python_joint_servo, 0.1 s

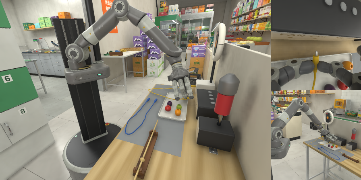R joints -58 49 -10 88 -60 47 129, 614 417 836, 59 -21 -78, 43 -74 52, 4, tips 0 -15 157, 30 93 177, 0 12 160, -30 105 172. Torso joints 697. Camera 1009 -114 1159, -80 45 -39, 51 86 -6
arm.servo_j([-1.008, 0.857, -0.181, 1.531, -1.039, 0.822, 2.246])
arm.gripper.move(0.004)
arm.move_thumb(0.000, -0.015, 0.157)
arm.move_index(0.030, 0.093, 0.177)
arm.move_middle(0.000, 0.012, 0.160)
arm.move_ring(-0.030, 0.105, 0.172)
torso.move(0.697)

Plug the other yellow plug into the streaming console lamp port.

arm.servo_j([-0.963, 0.884, -0.137, 1.451, -0.994, 0.910, 2.106])
arm.gripper.move(0.000)
arm.move_thumb(0.000, -0.009, 0.154)
arm.move_index(0.030, 0.094, 0.176)
arm.move_middle(0.000, 0.000, 0.153)
arm.move_ring(-0.030, 0.101, 0.174)
